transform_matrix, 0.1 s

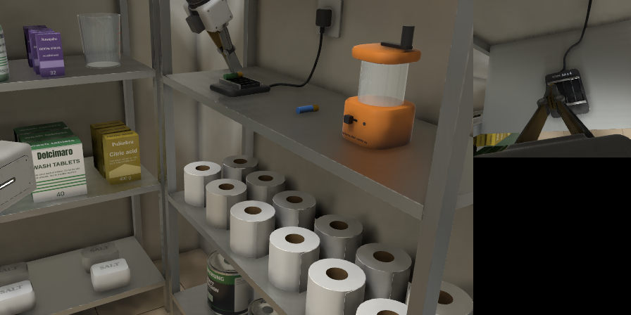R 315 740 58, 30 41 -86, 77 -64 -4, 0. Camera 643 -407 280, -25 90 -36, 96 27 1
matrix: 0.563 0.770 0.300 0.315 0.651 -0.637 0.414 0.740 0.510 -0.038 -0.859 0.058; gripper: 0.000

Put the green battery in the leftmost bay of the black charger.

matrix: 0.563 0.770 0.299 0.315 0.652 -0.637 0.412 0.739 0.508 -0.037 -0.860 0.044
